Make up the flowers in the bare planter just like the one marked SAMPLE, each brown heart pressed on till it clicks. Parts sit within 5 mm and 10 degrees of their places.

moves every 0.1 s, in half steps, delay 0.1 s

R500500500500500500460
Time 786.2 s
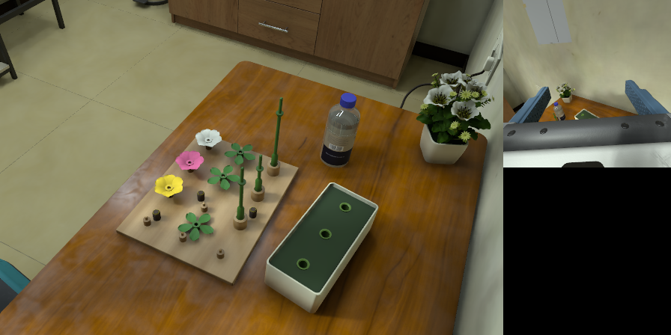C546 R451532323598507518517508402110e337473362

R508504499502500502460
R522512496503500506460
R543526496507502515460
R563538496508504521460
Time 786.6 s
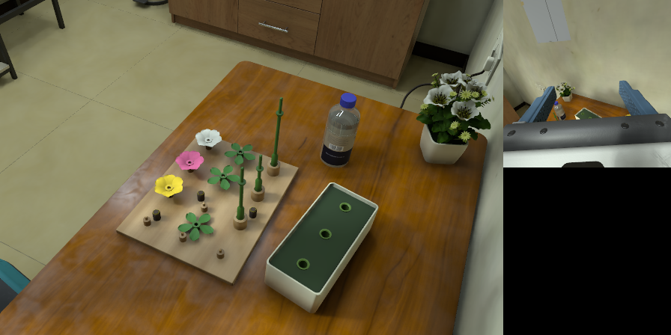C546 R454534322598510518517510402088e338473360

R576550499510504525467
R584558502512504527500
R585562510509506529500
R585562518507506529500
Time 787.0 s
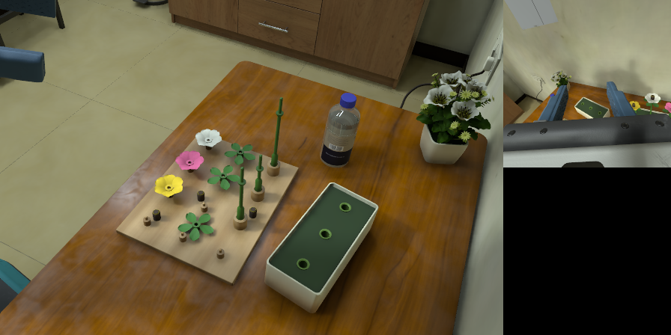C546 R471545322595526516511520403052e349472352

R580564525505506529500
R578566529506508527500
R575568535504508526500
R570568543502508526500
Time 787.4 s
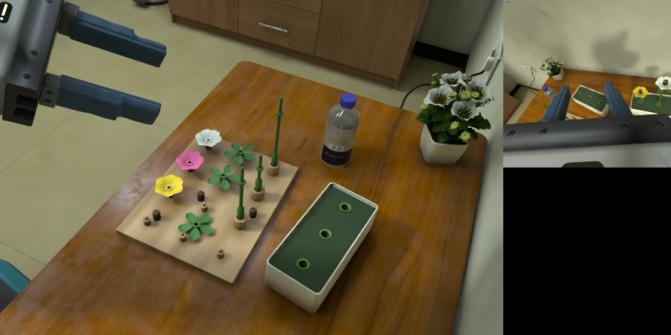C546 R488559328589544513501526403050e365474346

R566568548502510524500
R559568554500510524500
R553568557498510524500
R549570561498510522500
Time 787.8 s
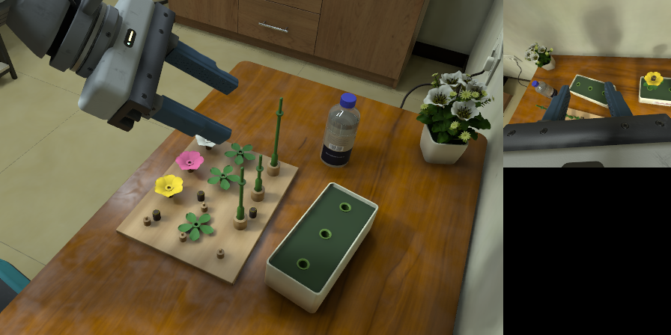C546 R502573338580560508490525404050e382478346

R542570564496510522500
R536572568494510522500
R528572569494510520500
R522574570494510520500
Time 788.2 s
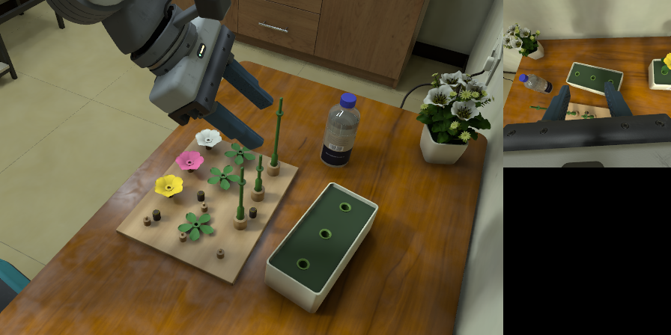C546 R510587350571571501481521404050e397485352

R516574570492510517500
R512576569490508517500
R506576567490508517500
R502574562491508515500
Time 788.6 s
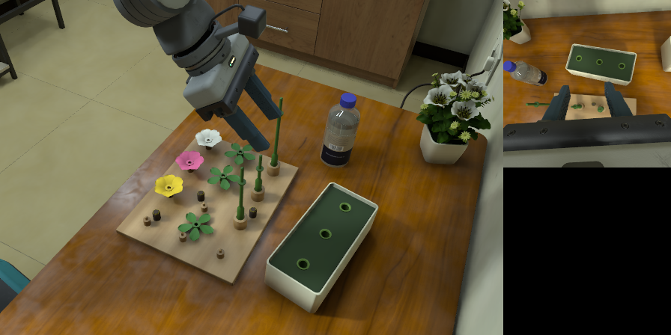C546 R514605367559580491471511405050e409494361

R499564554491508511500
R496552544491506509500
R495538530493504507500
R496528520
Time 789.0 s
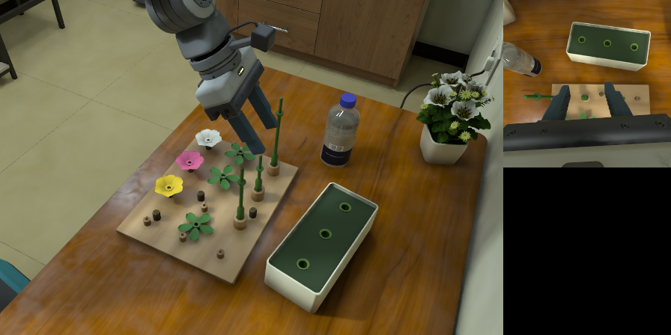C546 R513618377551584482465502406050e417503371

R499514510498500502500
R498506504
hold
hold
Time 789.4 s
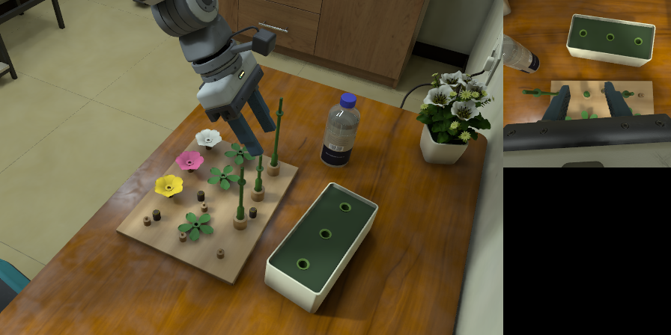C546 R513621379550585481465500406050e419506373

R500500500502500500470
R502512502
R502524502
R502538504
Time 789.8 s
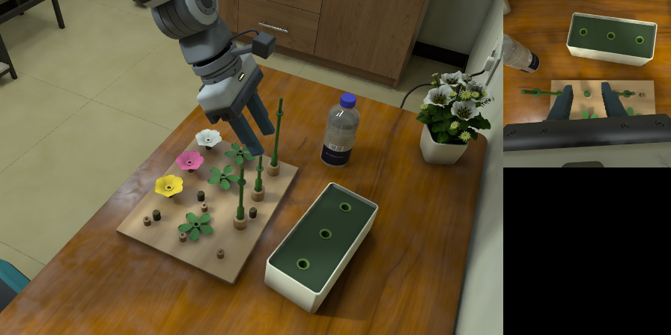C546 R513622379550585482465500406042e420506373

R501542506
R502544504
R502540502
R500530500
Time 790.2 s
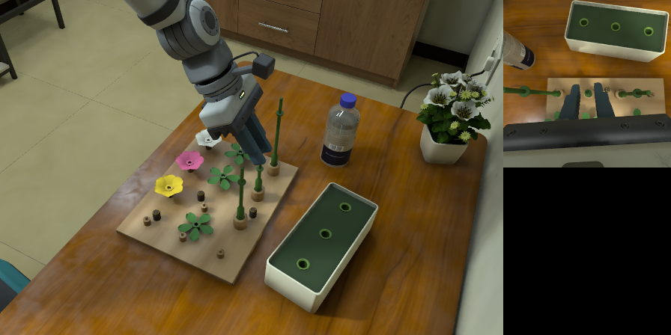C546 R513631380549585482465500406020e424511375

R500520500
R500510500
hold
hold
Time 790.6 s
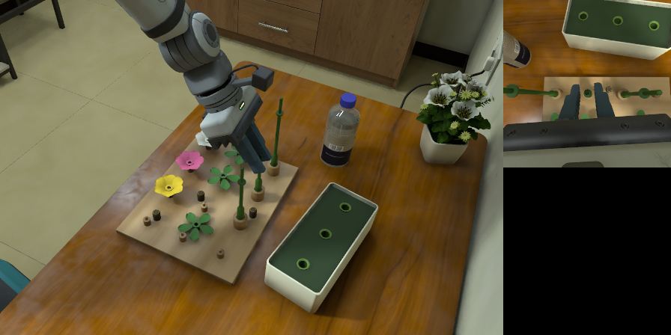C546 R514635380549585482465500406020e426514376

hold
R500500500500500500480
hold
hold
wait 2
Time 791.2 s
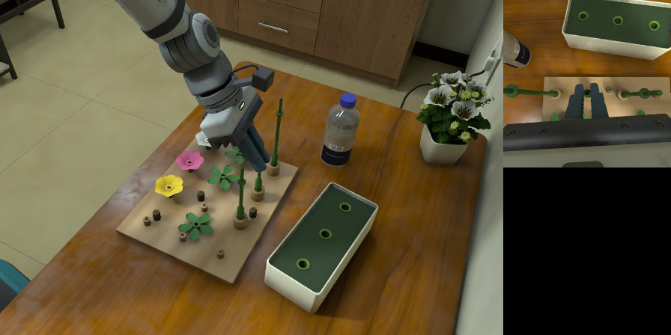C546 R514635380550585482465500406010e426514375

hold
R500492500
R498478500
R498464500
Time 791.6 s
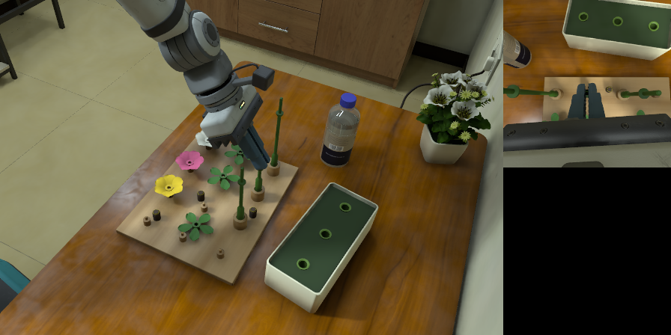C546 R514635380549585482465500406004e426514375

R500458500
R508458497
R523460492500502500500
R544462484500504500500
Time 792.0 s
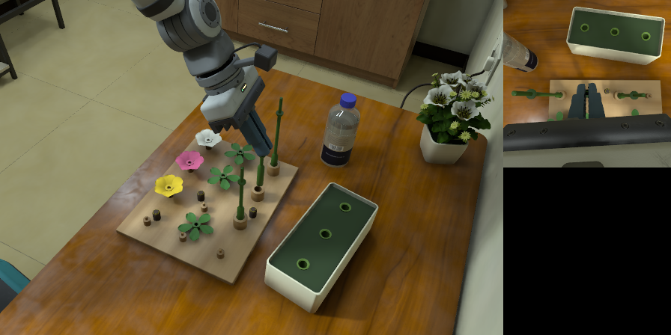C546 R515626380550585482465500406004e422509374

R564464476500506500500
R575470473500506500500
R575478473500504500500
R568486476498504500500
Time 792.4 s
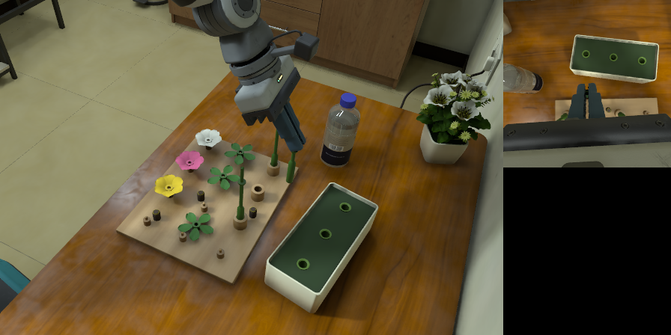C546 R528619375549585480461500408004e425512372

R556494481
R539502486500502498500
R525506490
R512506495
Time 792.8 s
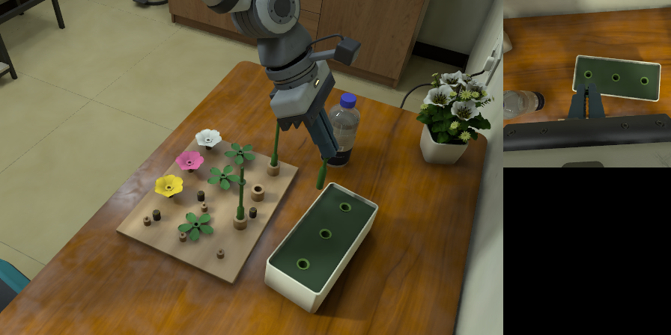C546 R539618371548585479459500409004e431520370

hold
hold
hold
hold
R515504493
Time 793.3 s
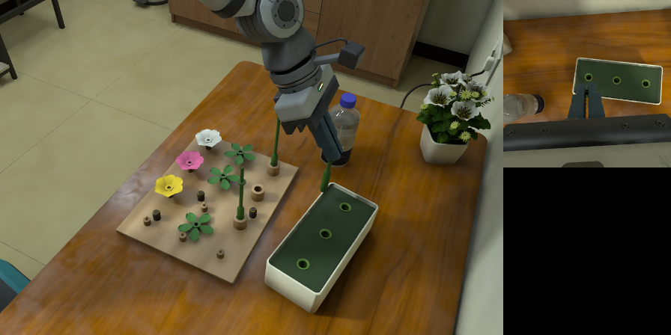C546 R540619370549585479459500409004e432521369

R529508487
R540512480
R540512480
R530512485
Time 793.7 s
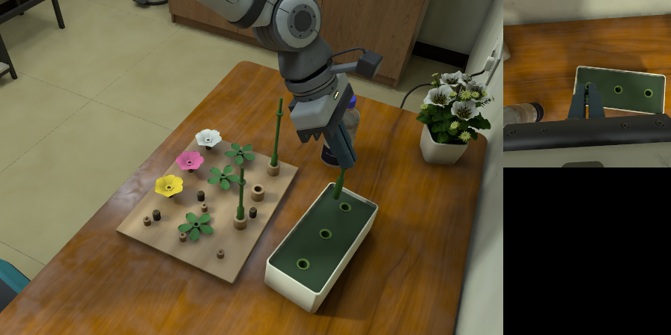C546 R546621367548585478459500409004e435526368

R517514492
R506516499
R500518500
R500524500
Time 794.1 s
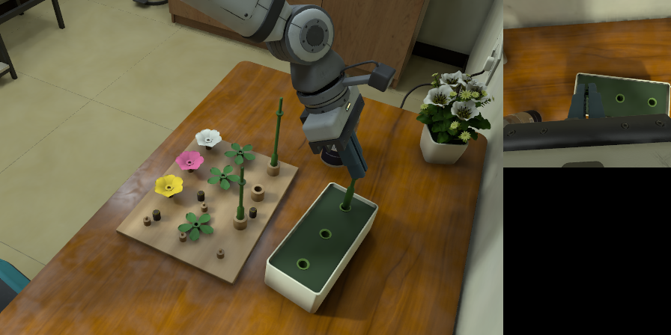C546 R549624366549585479459500409004e438532367

R500528500
R500528500
R500524500
R500514500
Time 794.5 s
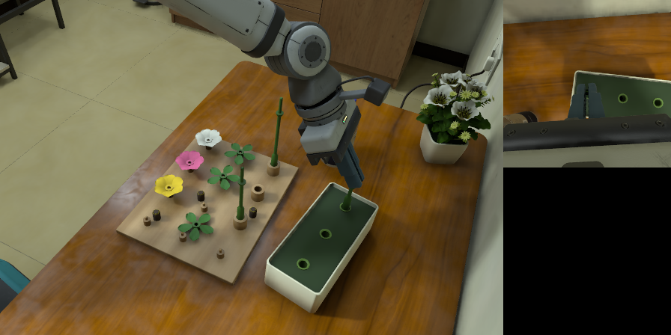C546 R549630366549585479459500409004e439535367

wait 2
R500504500500500500540
R500502500500500500540
R500502500500500500540
R500498500500500500540
R500486500500500500540
R498468500500500500540
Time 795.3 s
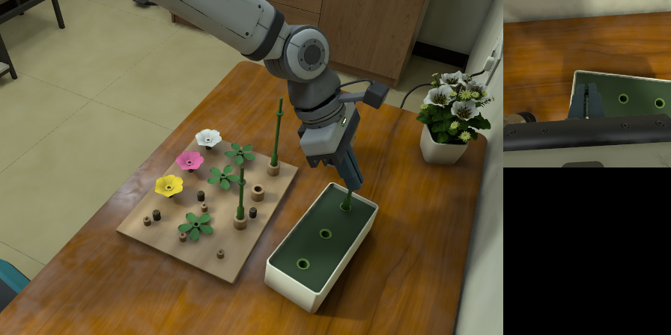C546 R549630366549585478459500409004e440535367

R496446502500500500540
R491432507500502500540
R474424524500510500540
R452424542500516500533
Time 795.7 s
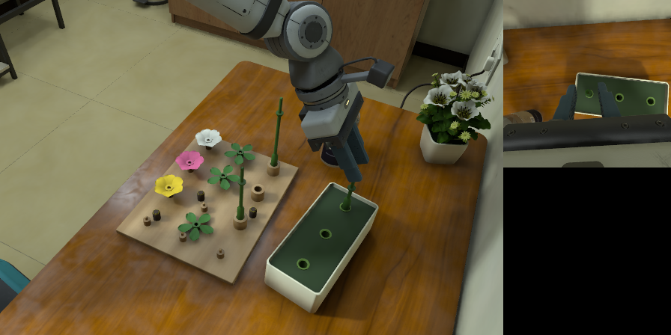C546 R548620366549585478459500409035e437529367

R435432556500522502500
R426446561500524502500
R420464565500526502500
R415478569500528500500
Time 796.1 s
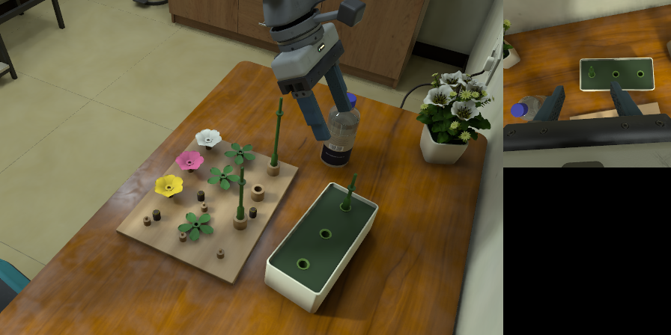C546 R536606377545585472446500416068e428516374

R413498570500530500500
R415518571500528502500
R424542565500526502500
R430562558500524502500
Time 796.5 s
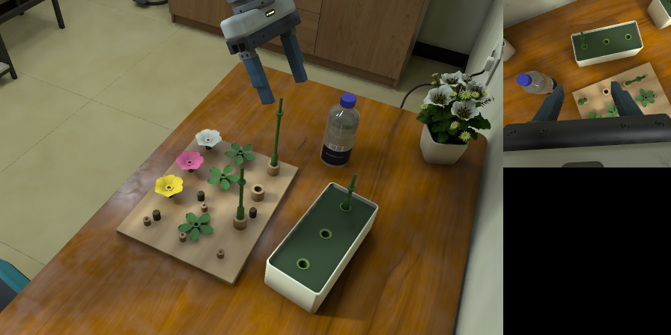C546 R519605392539585464431501428068e420510383

R443584547500520502500
R456594538500514500500
R470602525500510500500
R478600518500506500500
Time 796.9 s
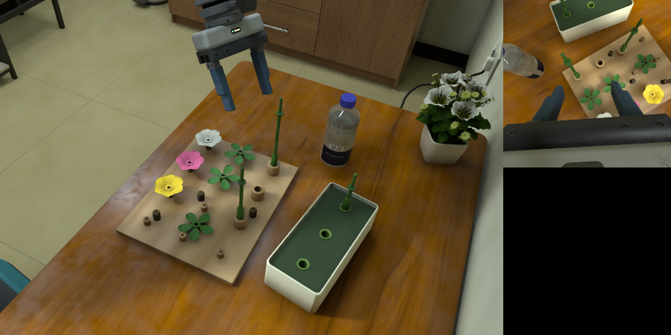C546 R506621402532585458421500439068e420516392

R487590511500504500500
R493576505
R498554502
R500536500
